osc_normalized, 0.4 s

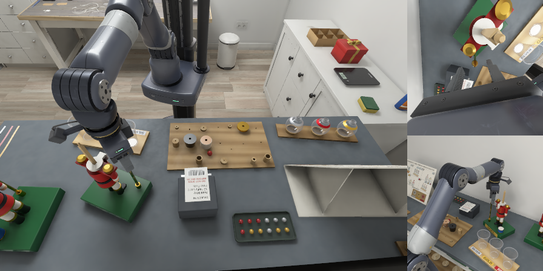R 635 125 220, 0 1 -100, -60 -80 -1, 54. Base. Camera 839 378 667, -59 -13 -79, -25 97 3

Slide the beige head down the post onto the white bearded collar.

[0.003, -0.003, 0.018, 0.000, 0.000, 0.000, 0.01, 0.000, 0.000, 0.000]
